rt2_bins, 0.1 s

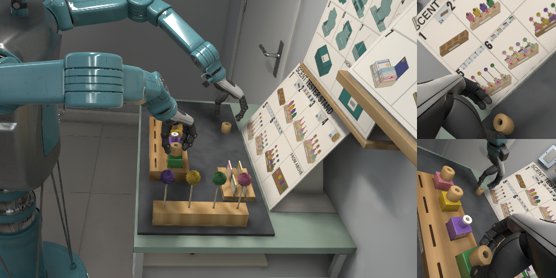R 483 -112 100, 0 -1 -100, 85 53 -1, 34, tips 15 22 124, 24 71 125, 6 71 125. L 675 140 70, 0 0 -100, -100 0 0, 51, tips 15 -14 124, 24 -80 125, 7 -80 125. Base. Camera 375 -1062 715, 17 84 -52, 98 -12 13

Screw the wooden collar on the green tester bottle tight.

0 128 128 128 128 128 150 165 128 128 128 128 128 128 128 128 128 128 128 128 128 128 128 120 128 128 128 128 128 128 128 128 128 128 128 128
